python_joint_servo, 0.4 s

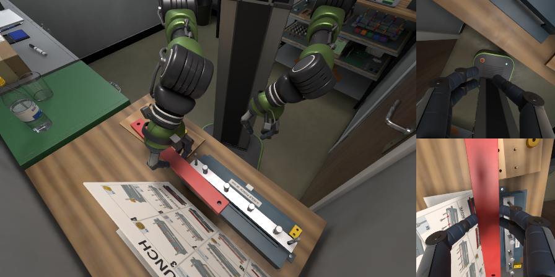R joints -26 7 95 -31 -78 -128, 524 -62 158, -2 0 -100, -90 44 2, 29, tips 0 -19 144, 12 27 146, -12 27 146. L joints -6 -23 115 39 -85 99, 319 127 103, 0 0 -100, 7 -100 0, 22, tips 0 20 145, 12 -19 147, -12 -19 147. Torso joints 812. Base. Camera 733 97 604, -55 -17 -82, -33 95 2
right.servo_j([-0.460, 0.126, 1.664, -0.536, -1.365, -2.236])
right.gripper.move(0.029)
right.move_thumb(0.000, -0.019, 0.144)
right.move_index(0.012, 0.027, 0.146)
right.move_middle(-0.012, 0.027, 0.146)
left.servo_j([-0.100, -0.398, 2.003, 0.688, -1.483, 1.722])
left.gripper.move(0.022)
left.move_thumb(0.000, 0.020, 0.145)
left.move_index(0.012, -0.019, 0.147)
left.move_middle(-0.012, -0.019, 0.147)
torso.move(0.812)
base.move(0.000, 0.000, 0.000)

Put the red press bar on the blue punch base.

right.servo_j([-0.654, 0.333, 1.392, -0.588, -1.405, -2.053])
right.gripper.move(0.014)
right.move_thumb(0.000, 0.020, 0.119)
right.move_index(0.012, -0.011, 0.129)
right.move_middle(-0.012, -0.012, 0.128)
left.servo_j([-0.100, -0.400, 2.004, 0.689, -1.482, 1.721])
left.move_index(0.012, -0.020, 0.147)
left.move_middle(-0.012, -0.020, 0.147)
